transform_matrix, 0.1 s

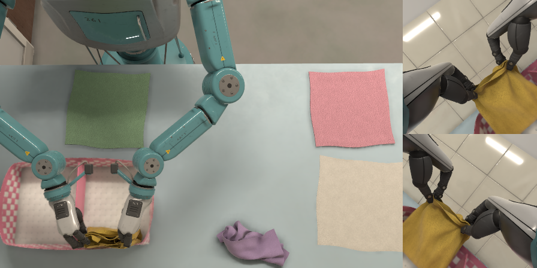R 750 -51 927, 53 21 -82, 81 16 56, 0, tips 17 35 125, 22 52 126, 6 50 126. L 747 60 928, 54 -19 -82, -82 12 -56, 0, tips 15 -38 125, 22 -49 125, 6 -48 124. Base. Camera 731 261 2042, -23 0 -97, 0 100 0
right matrix: -0.250 0.812 0.528 0.750 0.964 0.158 0.214 -0.051 0.091 0.562 -0.822 0.927; gripper: 0.000; thumb: 0.017 0.035 0.125; index: 0.022 0.052 0.126; middle: 0.006 0.050 0.126
left matrix: -0.208 -0.818 0.537 0.747 -0.974 0.123 -0.190 0.060 0.089 -0.563 -0.822 0.928; gripper: 0.000; thumb: 0.015 -0.038 0.125; index: 0.022 -0.049 0.125; middle: 0.006 -0.048 0.124
base: 0.000 0.000 0.000

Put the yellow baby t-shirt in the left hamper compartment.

right matrix: -0.249 0.811 0.529 0.735 0.965 0.158 0.212 -0.051 0.088 0.563 -0.822 0.924; thumb: 0.019 0.069 0.110; index: 0.018 0.029 0.115; middle: 0.005 0.037 0.119
left matrix: -0.207 -0.817 0.538 0.733 -0.974 0.122 -0.190 0.061 0.089 -0.563 -0.822 0.924; thumb: 0.019 -0.071 0.108; index: 0.019 -0.028 0.115; middle: 0.005 -0.040 0.119
